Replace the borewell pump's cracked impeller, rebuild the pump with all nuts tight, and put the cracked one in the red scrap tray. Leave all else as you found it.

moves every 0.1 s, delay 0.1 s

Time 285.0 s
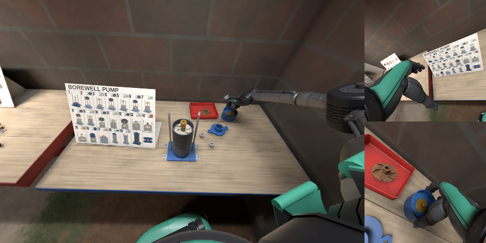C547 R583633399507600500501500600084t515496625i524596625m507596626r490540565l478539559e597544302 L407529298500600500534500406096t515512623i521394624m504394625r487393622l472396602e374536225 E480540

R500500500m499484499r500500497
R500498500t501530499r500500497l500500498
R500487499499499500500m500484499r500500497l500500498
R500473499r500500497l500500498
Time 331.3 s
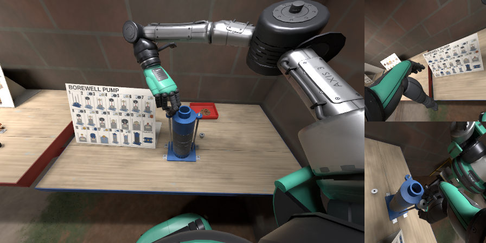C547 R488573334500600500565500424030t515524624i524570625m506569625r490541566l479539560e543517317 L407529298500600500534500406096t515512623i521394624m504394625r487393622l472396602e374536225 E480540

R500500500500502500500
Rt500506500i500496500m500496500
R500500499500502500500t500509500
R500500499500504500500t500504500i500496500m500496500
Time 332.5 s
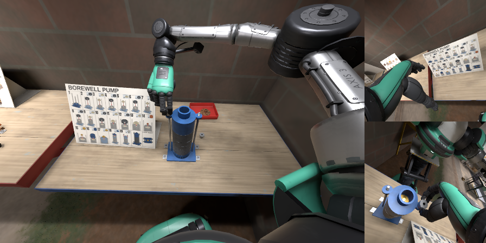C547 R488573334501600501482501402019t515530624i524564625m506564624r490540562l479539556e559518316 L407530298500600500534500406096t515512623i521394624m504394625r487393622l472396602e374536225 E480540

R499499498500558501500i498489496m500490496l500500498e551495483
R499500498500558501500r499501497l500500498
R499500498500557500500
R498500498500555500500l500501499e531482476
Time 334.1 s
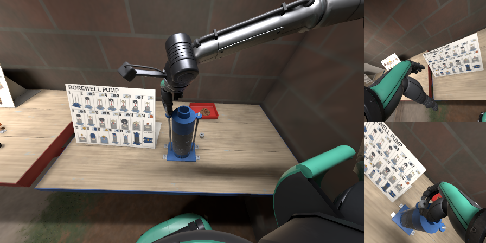C547 R488573334499600499489501599019t514531624i524564625m506565625r490543556l478542551e573498303 L407529298500600500534500406096t515512623i521394624m504394625r487393622l472396602e374536225 E480540

R500501502500559498500t504526490i498488496m500489496
R500501502500558497500e446499504
R501501502500558497500e450501501
R501501502500559497500
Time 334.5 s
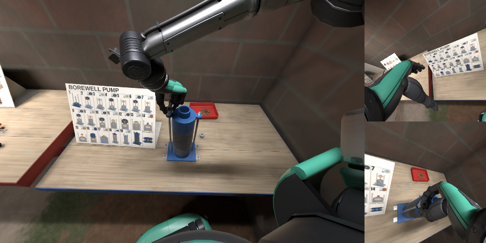C547 R488573334498600499566501575019t516530624i524564625m505564624r490543556l478542551e551495306 L407529298500600500534500406096t515512623i521394624m504394625r487393622l472396602e374536225 E480540

R501501501500556498500e468512504
R501501501500550499500
R502502501500543499500e480503498
R502501501500527499500
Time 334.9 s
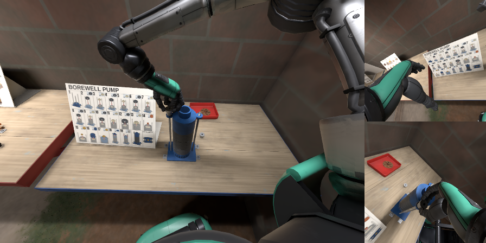C547 R488573334500600500600500506019t515530624i524564625m505564625r490543556l478542551e538498307 L407529298500600500534500406096t515512623i521394624m504394625r487393622l472396602e374536225 E480540

R501500500500511499500
hold
hold
R502500501500498500500t502520493i498491497m501492497
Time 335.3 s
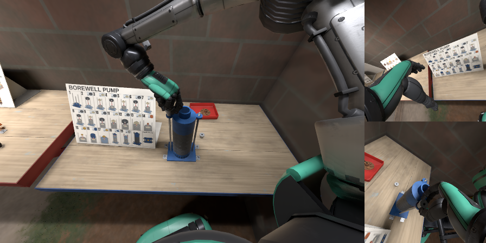C547 R488573334500600500598500481019t516530624i524564625m505564625r490543556l478542551e534497306 L407530298500600500534500406096t515512623i521394624m504394625r487393622l472396602e374536225 E480540

R502499501500496500500t501507498i499497499m500497499
R502499501500486499500t500499500i500501500m500501500
R501499501500475499500i501501500e504491494
R501499501500460500500t500499500i500502500m500502500
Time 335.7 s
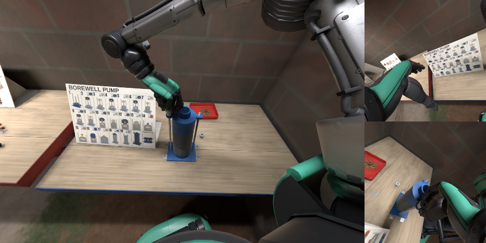C547 R488573334500600500599500489021t515528624i523565625m505564625r490543556l478542551e535497305 L407530298500600500534500406096t515512623i521394624m504394625r487393622l472396602e374536225 E480540

R501500500499449500500t500499500i500503500m500502500e525492499
R501500499500444500500t499499499i500502500m500504500
R501501500500443501500i500499500
R501500500500442501500i500499500m500504500
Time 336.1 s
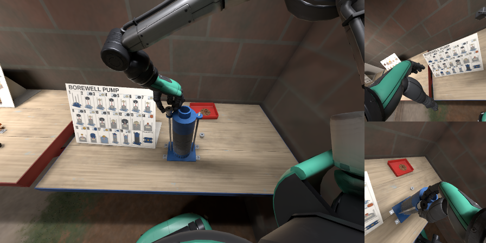C547 R488573334500600500579500562027t516526624i524568625m505567625r490543556l478542551e548492304 L407529298500600500534500406096t515512623i521394624m504394625r487393622l472396602e374536225 E480540

R500500500500442501500m500500501e550500496
R500499499500443501500m500499500
R499499498500443501500
R500499499500442501500t500499501r500499502l500499501e562532500
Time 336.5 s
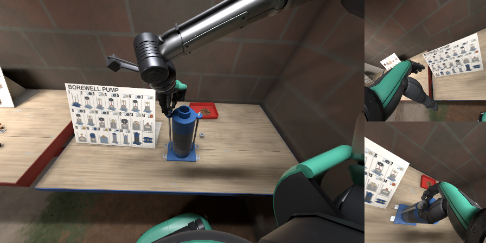C547 R488573334500600500518500598027t515525623i524567625m505569625r490543556l478542551e563493303 L407529298500600500534499406096t515512623i521394624m504394625r487393622l472396602e374536225 E480540

R500500500500443501500i500501501r500497503l501497503
R501500501500447502500i500502501m501501501r500498506l501498505
R500499500499452502500r500499504l501499503e533526494
R499499500499454501500i500501500r500500503l500500502
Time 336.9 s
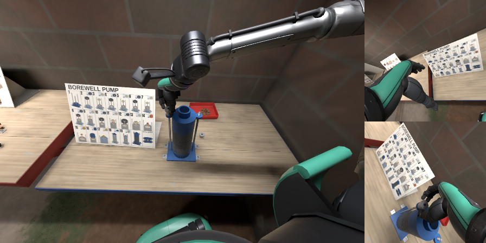C547 R488573333501600500441500581029t515524624i524568625m505568625r490540560l478539554e585506302 L407529298500600500534500406096t515512623i521394624m504394625r487393622l472396602e374536225 E480540

R499499501500455501500r500500502l500500502e513531505
R500499502500456502500r500500502e509540510
R502499502499453501500r500500502e499542515
R502500501498450501500r500500502l500500502
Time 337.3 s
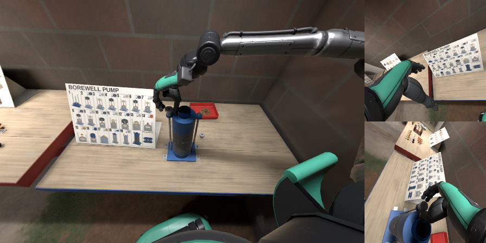C547 R488573334501600501402500521030t515524624i524569625m506569626r490540563l478539557e591522305 L407529298500600500534500406096t515512623i521394624m504394625r487393622l472396602e374536225 E480540

R500500501498447501500r500500502
R499499501499444501500r500500502
R499499500499442500500l501500501
R500500500499442500500e451506521
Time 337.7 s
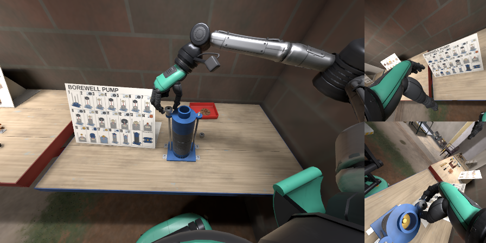C547 R488573334500600501410501456030t515524624i524569625m506569626r490540566l478539559e583528311 L407529298500600500534500406096t515512623i521394624m504394625r487393622l472396602e374536225 E480540

R500500500499442500500
R500500500499442499500e447495512
R499500500499442499500
R499500500499443499500e450492504
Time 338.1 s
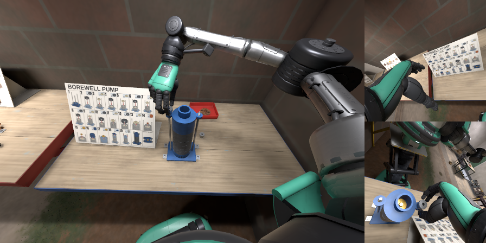C547 R488573334499600501482501402030t515524624i524569625m506569626r490540566l479539559e558528318 L407529298500600500534500406096t515512623i521394624m504394625r487393622l472396602e374535225 E480540

R500501499500443499500e456480499
R500500499500443499500e461464493
R501500500500459498500e472468491
R501500500500481498500
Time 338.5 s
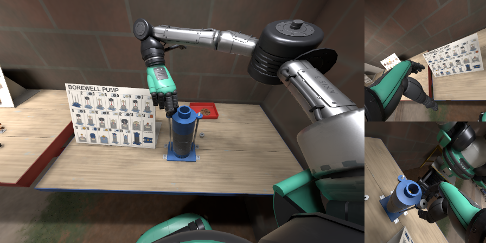C547 R488573334498600500552501414030t515524624i524569625m506569626r490540566l479539559e546521318 L407529298500600500534500406096t515512623i521394624m504394625r487393622l472396602e374536225 E480540

R501499500
hold
Rt500501500i500499500m500498500
R500499500500501500500t500505500i500495500m500494500
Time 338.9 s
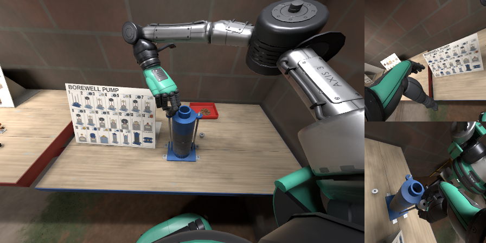C547 R488573334500600500565500424030t515524624i524569625m506569626r490540566l479539559e543517316 L407529298500600500534500406096t515512623i521394624m504394625r487393622l472396602e374536225 E480540

R500499499500502500500i500495500
R500500499500502500500t499505500i500495500m500497500
R500500500500503500500t500501500i500498500m500498499
R500500500500507500500t501513496i499494498m500493497r500500498l500500499
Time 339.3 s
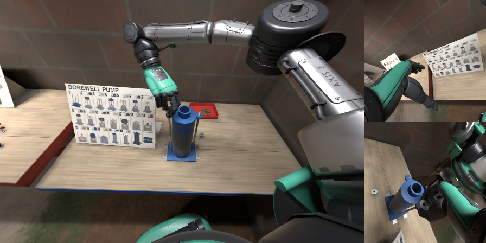C547 R488573334500600500564500423023t515527625i524565626m506565626r490540566l479539559e543517317 L407529298500600500534500406096t515512623i521394624m504394625r487393622l472396602e374536225 E480540

R499500500500513500500t502523492i498489496m500488495r500500497l500500497
R499500500500527500500t503528489i498486495m499485493r500500497e511500500
R500499500500544500500m499486494r500500497l501500497
R500499499500555500500i498485495m499485494r500500497e536498499
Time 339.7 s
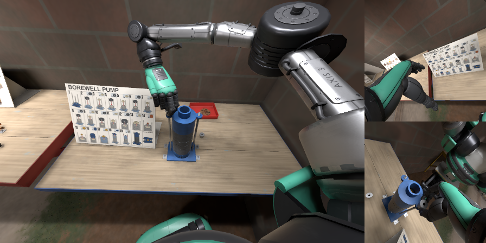C547 R488573334500600500546500411019t516530624i524564625m506564625r490540564l479539557e546518317 L407529298500600500534500406096t515512623i521394624m504394625r487393622l472396602e374536225 E480540

R500499499500558500500t502526490r500500497l501501498
R500499499500558500500m500486494r500500497l500500498
R499499498500558500500
R499499498500558500500r500501497l500500498
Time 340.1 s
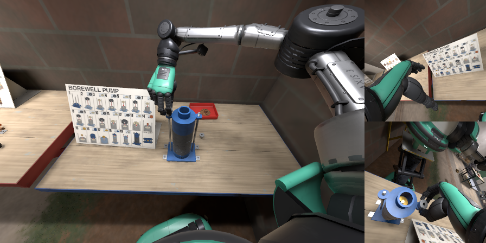C547 R488574334501600500458501409018t516530624i525563625m506563625r490540560l479540554e568518315 L407530299500600500534500406096t515512623i521394624m504394625r487393622l472396602e374536225 E480540

R499499499500559500500
R499500499500558500500e544491477
R499500498500556500500t502528489i497487496m500487495r499501499l500501499
R498500498500552501500e524480477
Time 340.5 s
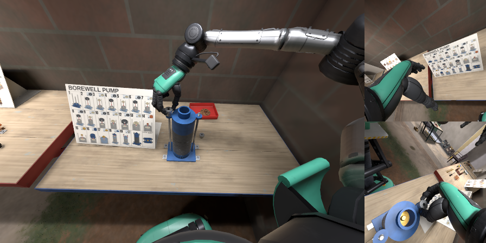C547 R488574334501600500408501461019t516529624i525562625m506563625r491541557l479540552e582516308 L407529298500600500534500406096t515512623i521394624m504394625r487393622l472396602e373536225 E480540

R498500499500547500500
R499500499500543500500t505529490i498489496r500501499l500501499e499465481
R499501499501540499500e490462483
R500501499501539499500e488471488
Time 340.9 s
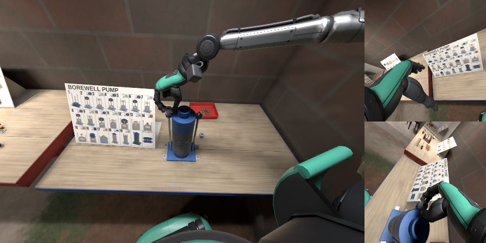C547 R488573334500600499404500529019t513528624i524562625m507563625r490542557l478541551e588506299 L407529298500600500534499406096t515512623i521394624m504394625r487393622l472396602e373536225 E480540

R500501499500538498500e489485497
R500502500500542498500t507529489r500501500e486497507
R500502500501547498500e480505516
R500501500501552498500e471506521
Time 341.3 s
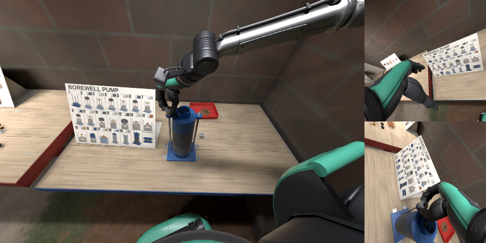C547 R488573334500600499434501575019t513529624i524562625m507564626r490542556l478542551e584498297 L407529298500600500534499406096t515512623i521394624m504394625r487393622l472396602e374536225 E480540

R500501501501555498500
R500501501501558498500i497486495
R500501501501559498500
R500501501500559498500e441492507
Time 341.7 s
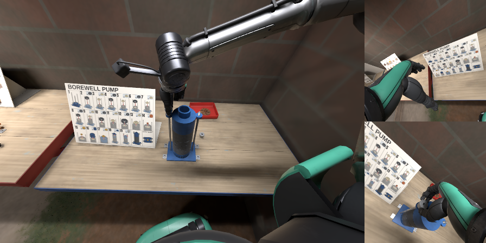C547 R488573334499600500505500600019t516529624i524563625m507564626r490543556l478542551e569497304 L407529298500600500534500406096t515512623i521394624m504394625r487393622l472396602e374536225 E480540

R500501501500559498500
R500501501500559497500e450499501
R500501501500559498500
R500500501500554498500e467510503
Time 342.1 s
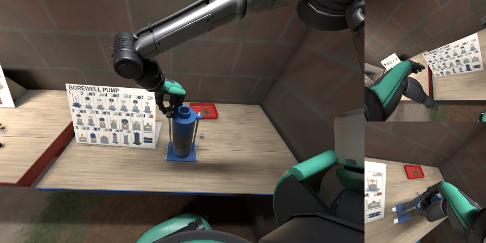C547 R488573334499600500578501563019t516529624i524563625m507563625r490543556l478542551e548496307 L407529298500600500534500406096t515512623i521394624m504394625r487393622l472396602e374536225 E480540

R501501501499546498500
R501501500499539499500
R502502499499533500500t508528489i497488496m498485493e483497494
R501502498499521501500e485489489
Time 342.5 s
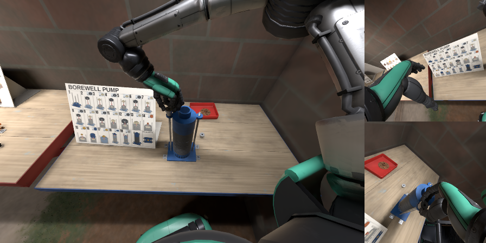C547 R488573334501600501600499500018t515530624i524561625m508565626r490543556l478542551e538500308 L407529298500600500534499406096t515512623i521394624m504394625r487393622l472396602e374536225 E480540

hold
hold
hold
Rt502520494i499492498m499489496
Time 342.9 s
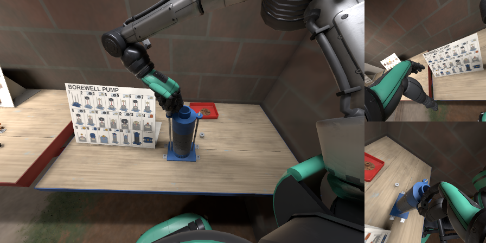C547 R488573334500600500598500482018t518530624i523562625m507564626r490543556l478542551e534497305 L407529298500600500534500406096t515512623i521394624m504394625r487393622l472396602e374536225 E480540

R500500498500499500500t501506498i500498499m500497499
R500500498500500500500t500499500i500501500m500501500
R500500499499501500500t500499500i499501500m500501500
R500501499499500499500t500499500i499502500m500502500
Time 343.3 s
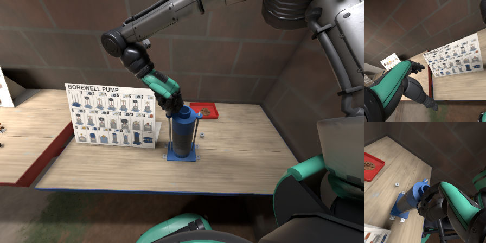C547 R488573334500600501598500482021t518528624i524563625m507565626r490543556l478542551e534496305 L407529298500600500534500406096t515512623i521394624m504394625r487393622l472396602e374536225 E480540

R500499499500498499500t500498500i500502500m500503500
R500491499500498500500t499494500i500506500m500507500r500499502l500499501
R501482500500496500500t498491500i500509500m500511500l500499503
R506481503500481500500t498494500i500507500m500506499r500498506l501498506e511485492
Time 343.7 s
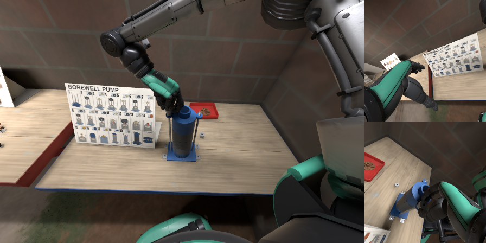C547 R488572334500600500599500483027t517525624i524567625m507569626r490542557l478541551e534496305 L407529298500600500534499406096t515512623i521394624m504394625r487393622l472396602e374536225 E480540

R511485506500464501500m500502500r500499504e521481490
R516490508499452501500t499500500m500499500l500500502e534482491
R520493509499447500500r500500502l500500502e546486492
R522495511500445500500l501499502e558496497
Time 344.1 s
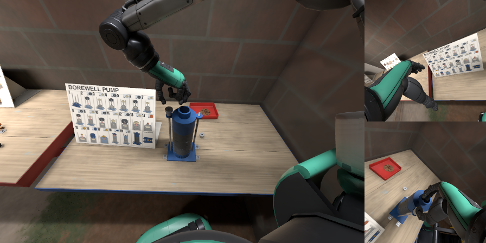C547 R492566336500600500596501527040t516519624i524574625m507575626r490541562l479539556e543490301 L407529298500600500534499406096t515512623i521394624m504394625r487393622l472396602e374536225 E480540

R521497511500444501500r500500502l501499503e571514504
R520498511500444501500r500500502e578529505
R521499511501445501500r500500502e580541499
R521499511501445501500e577544489
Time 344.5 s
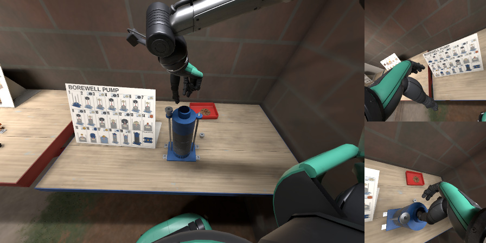C547 R502564341500600499539501592039t515519624i524574625m507574626r490541565l479539559e578498301 L407529298500600500534500406096t515512623i521394624m504394625r487393622l472396602e374536225 E480540

R521500510500445501500e570550482
R520499511500447501500e559552479
R520501511500449501500e545546478
R519502511500451501500
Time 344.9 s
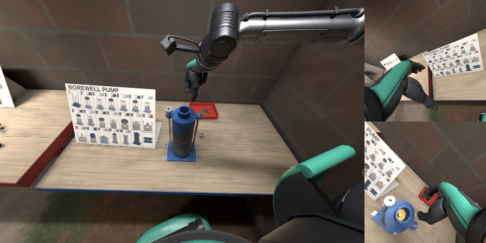C547 R510564345501600500472501596039t515519624i524574625m507574626r490541565l479539559e598513296 L407529298500600500534500406096t515512623i521394624m504394625r487393622l472396602e374536225 E480540

R517505510500453501500
R519509511500454501500
R523516513499456502500
R525529515499465502500
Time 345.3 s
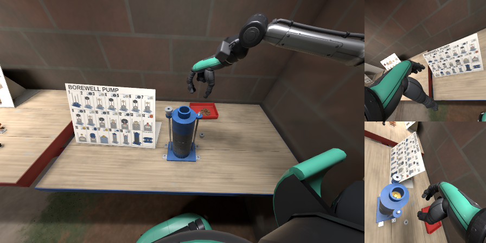C547 R518566349501600501417501556039t515520624i524574625m507574626r490541565l479539559e607525290 L407529298500600500534500406096t515512623i521394624m504394625r487393622l472396602e374536225 E480540

R526545516500482501500
R524558514e502513498
R519564510e502511500
R513565506500500500500e498513502
